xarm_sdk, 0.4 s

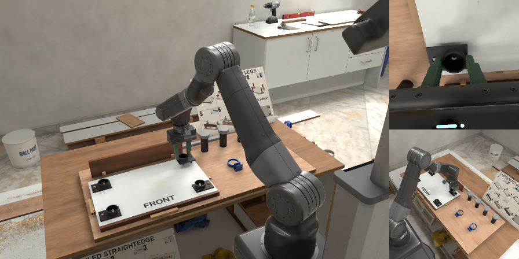R 620 115 905, 0 0 -100, 0 100 0, 41. Base. Camera -508 520 1671, 81 -33 -48, -39 -92 -3
arm.set_servo_cartesian([620.3, 115.0, 904.8, 180.0, -0.3, -179.9])
arm.set_gripper_position(315)
base.move(0.0, 0.0, 0.0)

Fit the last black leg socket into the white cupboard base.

arm.set_servo_cartesian([620.1, 115.4, 894.2, 180.0, -0.3, -179.9])
arm.set_gripper_position(246)
base.move(0.0, 0.1, 0.0)
